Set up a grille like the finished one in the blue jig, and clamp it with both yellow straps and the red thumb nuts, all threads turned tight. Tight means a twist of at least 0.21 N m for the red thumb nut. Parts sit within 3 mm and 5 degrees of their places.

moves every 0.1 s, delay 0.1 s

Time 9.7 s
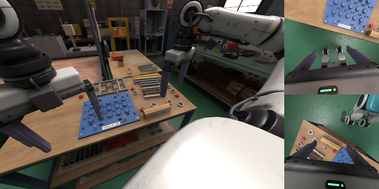C539 R539567341500600500426500433128e607516312 L456567289500600500575500567128e407509232 E457539

hold
B502500506
B508500521
B515501539
R497501501 B520501551
L498501500 B521501552
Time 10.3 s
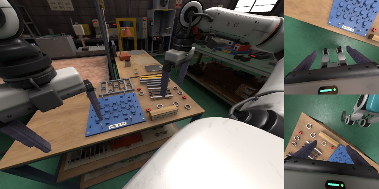C540 R539568341500600500426500433128e607516312 L456567289500600500575500567128e407509232 E457539

B517500543
B510500527
B507500507
R502499499 B515500491
B529500482
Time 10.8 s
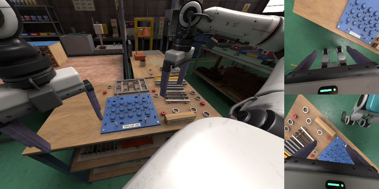C539 R539567341500600500426500433128e607515313 L456567289500600500575500567128e407509232 E457539

B540499479
B539499480
L500500501 B528500486
hold
hold
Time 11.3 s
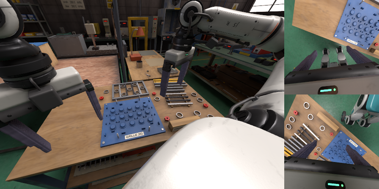C540 R539568340500600500426500433128e608516312 L456567289500600499575500567128e408509232 E457539

hold
hold
hold
hold
hold
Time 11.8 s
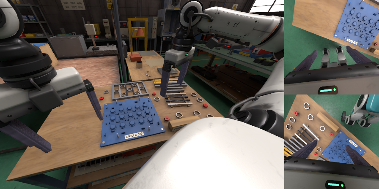C539 R539567341500600500426500433128e607516312 L456567289500600500575500567128e407509232 E457539

hold
R500500501500501500500
R501501504500503501500
R502501507499507502500
R503502509498510503500
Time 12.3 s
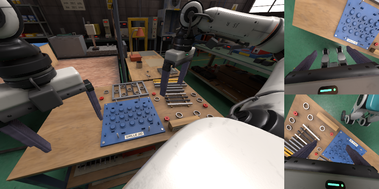C539 R540568342499600500423499436128e607516312 L456567289500600500575500567128e407509232 E457539

R503502512498512504500
R504504515498515504500
R505505518498518505500e504512500
R506507520497520505500e504515501
R506509522496521505500e503515502
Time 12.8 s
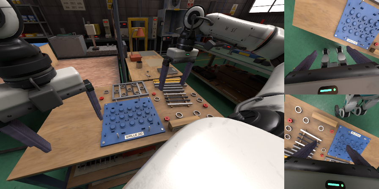C539 R542570350490599497409490460128e609521312 L456567289500600500575500567128e407509232 E457539

R507512524495523505500e502517503
R507514525494525504500e501518504
R507517525493525504500e499516505
R507519525493525503500e497516507
R507521526493526501500e495516509
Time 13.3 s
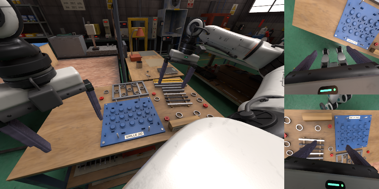C539 R546577363478597492402479505128e610530314 L456567289500600500575500567128e407509232 E457539

R506522526492526500500e493515511
R506523525492526500500e493514510
R506523525493526498500
R506523525494525496500
R506521524494524495500e488507511
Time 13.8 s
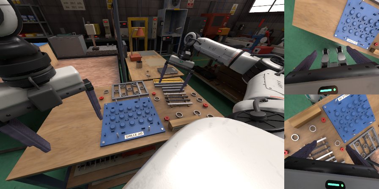C539 R550590378475596489420485558128e604540321 L456567289500600500575500567128e407508232 E457539

R507519523495523495500e488501511 Le500497501
R509516523496523494500e488498510 Le501499500
R512513525497524492500e486499511
R515510527498525491500e485496512 Le501499500
R515506524499522491500e487493509 Le501499500
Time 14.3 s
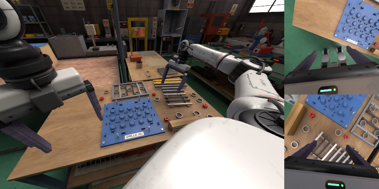C539 R555599389481598490447498585128e599541326 L456568289500600500575500567128e407509232 E457539

R515502520500519492500e488494507
R516499519501517492500e490493505
R517498517502516492500e492491504 Le499503501
R517496516503515493500e494491503
R515494514503513495500e495493503
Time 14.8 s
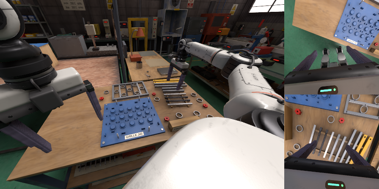C539 R564599399493600496479503598128e592537331 L456567289500600500575500567128e407508232 E457539

R514494512502510495500e495495501
R512494509502508496500e496495502
R509495506502506497500e499495500
R505497504501504498500
R502499502
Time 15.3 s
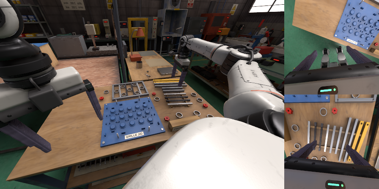C539 R570595404500600500496500600128e590533332 L456567289500600500575500567128e407509232 E457539

hold
hold
R500500500500500500460
R500503500500500500460
R500508500501500500460
R500517499
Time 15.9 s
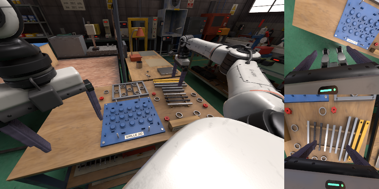C539 R570597405500600500496500600128e590533332 L456567289500600500575500567128e407509232 E457539

R500523499
R500522500
R501517500
R501510500500500500460
R500504500500500500460
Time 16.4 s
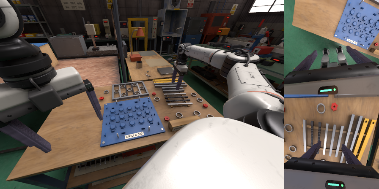C539 R571606404500600500496500600088e591536332 L456567289500600500575500567128e407509232 E457539

R499501500500500500460
R500500500500500500460
R500500500500500500475
hold
hold
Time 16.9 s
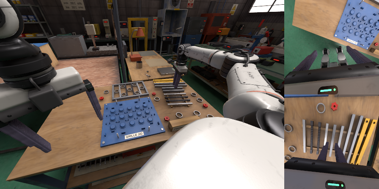C539 R570607404500600500496500600027e591536332 L456567289500600500575500567128e407509232 E457539

R500504501
R500509502
R501518502
R500524501500501500500
R500522501
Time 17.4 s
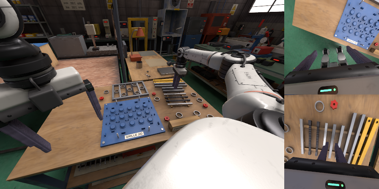C539 R571614405500600500497500600027e589538333 L456567289500600500575500567128e407509232 E457539

R500516501
R500509501
R500504500
hold
R500500500500500501473
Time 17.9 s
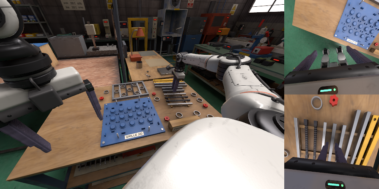C539 R571619405500600500497500600027e589539333 L456567289500600500575500567128e407509232 E457539

R500500500
R500500500500500500500
hold
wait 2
R499499500
R499495500
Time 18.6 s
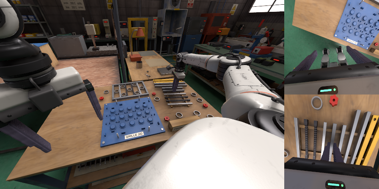C539 R571619405500600500497500600014e589539333 L456567289500600500575500567128e407509232 E457539

R500488500
R500477499
R497468496500502500500
R487465487500509500500
R478469477500516500500
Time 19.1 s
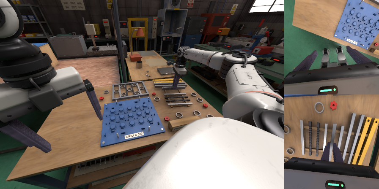C540 R569608404500600500500500600014e590537332 L456567289500600500575500567128e407509232 E457539

R474481471500521500500
R473493469500523501500
R473499470499525501500
R473499470499525500500
R472499470499525500500
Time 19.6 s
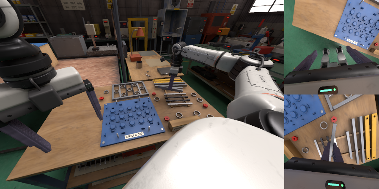C540 R553602387501600501545499589014e598537327 L456567289500600500575500567128e407509232 E457539

R473499470500525501500
R473499470500525501500
R473499470499526500500
R472499470499526500500e495495502
R472499470500525500500e495494503
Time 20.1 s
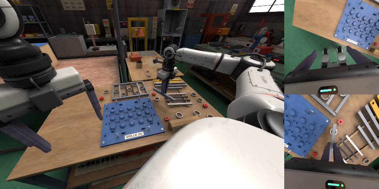C540 R540602373501600500578499563014e599538326 L456567289500600500575500567128e407509232 E457539

R472499469500525501500
R472501469499524501500
R471509468499520500500
R472519469500515500500
R482523479500508500500
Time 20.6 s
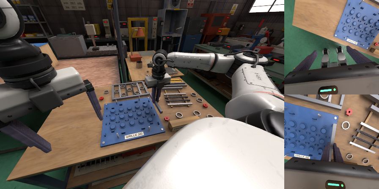C540 R524605356501600500597499526014e595536329 L456567289500600500575500567128e407509232 E457539

R493521491
R499514498499501501500
R500506501
hold
R500499500
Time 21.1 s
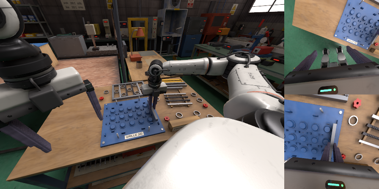C540 R520614353500600500598500521014e592537331 L456567289500600500575500567128e407509232 E457539

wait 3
R500500500
R500502500
R499504501
R499505501
R500505500
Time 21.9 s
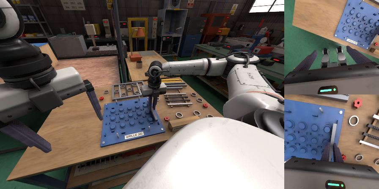C540 R520615353500600500598500521014e591537331 L456567289500600500575500567128e407509232 E457539

R500504500
R500504500
R500504500
R500503500
R500502500
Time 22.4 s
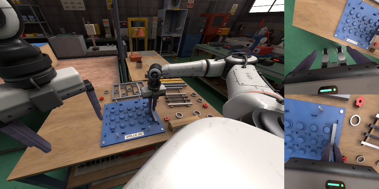C540 R520618353500600500598500521014e591537332 L456567289500600500575500567128e407509232 E457539

hold
hold
R500500499500500500510
R500500499500500500504
hold
hold
